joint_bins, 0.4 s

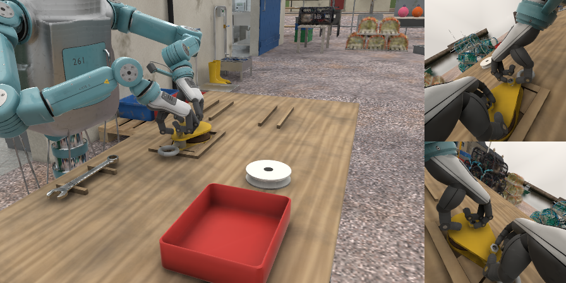R joints 50 38 -45 105 51 -68 32, 532 -132 900, -9 25 -97, 94 34 0, 12, tips 17 27 106, 17 67 108, 6 43 74. L joints 79 18 -86 95 45 -59 68, 515 -56 901, -10 -25 -96, -94 35 0, 14, tips 17 -27 106, 18 -68 108, 6 -44 74. Torso joints 292. Base. Camera 974 -934 1243, -37 85 -37, 92 39 -2

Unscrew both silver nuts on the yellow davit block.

127 129 129 128 129 129 127 33 128 128 128 128 128 128 128 128 128 132 109 127 100 134 134 120 33 128 128 128 128 128 128 128 128 128 128 128 128 128
